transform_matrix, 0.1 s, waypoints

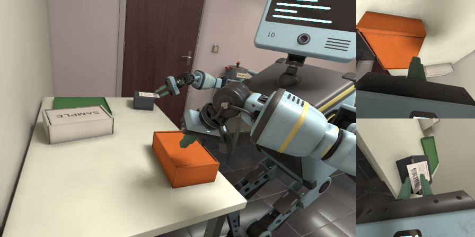R 477 -541 905, 87 9 -49, 50 -9 86, 24. L 605 96 957, 20 -50 -85, 97 -1 23, 0. Base. Camera 872 559 1253, -41 -83 -38, -91 38 16
right matrix: -0.038 0.496 0.868 0.477 0.991 -0.090 0.095 -0.541 0.125 0.864 -0.488 0.905; gripper: 0.024
left matrix: 0.121 0.973 0.196 0.605 0.868 -0.007 -0.497 0.096 -0.482 0.230 -0.845 0.957; gripper: 0.000
base: 0.000 0.000 0.000

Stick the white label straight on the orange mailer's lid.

right matrix: -0.038 0.494 0.869 0.475 0.992 -0.089 0.094 -0.539 0.124 0.865 -0.486 0.916; gripper: 0.000
left matrix: 0.121 0.973 0.197 0.605 0.867 -0.007 -0.498 0.096 -0.483 0.231 -0.845 0.957
base: 0.000 0.000 0.001
